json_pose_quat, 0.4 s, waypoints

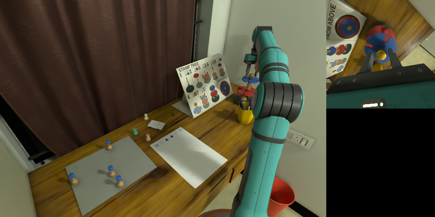R 303 -715 191, -1 0 -100, -82 -58 1, 42. Camera 119 359 617, 52 -64 -56, -79 -61 -4
{"arm": {"position": [0.303, -0.715, 0.191], "rotation": [0.002, 0.888, -0.460, -0.002], "gripper": 0.042}}

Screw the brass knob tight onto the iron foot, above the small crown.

{"arm": {"position": [0.302, -0.715, 0.192], "rotation": [-0.002, 0.942, -0.335, 0.000]}}
